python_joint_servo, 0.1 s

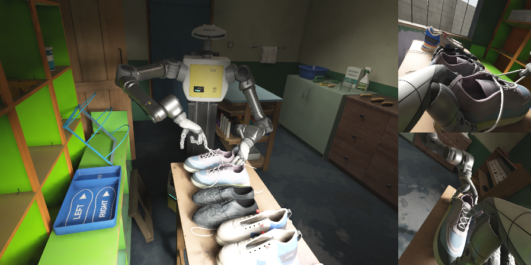R joints 81 53 -90 81 -53 46 117, 649 -89 338, 8 -1 -100, 5 100 0, 65, tips 10 0 134, 18 115 133, 7 47 80, -11 43 71. L joints 20 28 -29 109 34 -49 66, 649 78 243, 7 -78 -63, -100 -8 -1, 66, tips 11 -7 134, 26 -89 135, 8 -90 134, -10 -92 131. Torso joints 683. Base. Camera 1611 -123 869, -90 6 -43, 4 100 5
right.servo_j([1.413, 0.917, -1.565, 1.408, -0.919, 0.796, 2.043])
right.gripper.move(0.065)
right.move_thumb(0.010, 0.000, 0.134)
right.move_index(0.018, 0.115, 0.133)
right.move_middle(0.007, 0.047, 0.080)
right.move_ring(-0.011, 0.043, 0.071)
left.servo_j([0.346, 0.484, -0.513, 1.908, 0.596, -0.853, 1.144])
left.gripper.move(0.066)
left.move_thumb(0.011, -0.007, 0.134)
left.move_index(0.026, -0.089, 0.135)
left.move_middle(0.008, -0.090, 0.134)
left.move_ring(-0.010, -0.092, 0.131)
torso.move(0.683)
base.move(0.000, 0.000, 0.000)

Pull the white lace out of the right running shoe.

right.servo_j([1.309, 0.959, -1.506, 1.423, -0.864, 0.741, 1.967])
right.gripper.move(0.049)
right.move_thumb(0.010, 0.001, 0.134)
right.move_index(0.014, 0.090, 0.136)
right.move_middle(0.007, 0.048, 0.080)
left.servo_j([0.335, 0.492, -0.522, 1.886, 0.607, -0.838, 1.117])
left.gripper.move(0.051)
left.move_thumb(0.016, -0.056, 0.122)
left.move_index(0.023, -0.059, 0.129)
left.move_middle(0.006, -0.072, 0.131)
left.move_ring(-0.011, -0.085, 0.131)
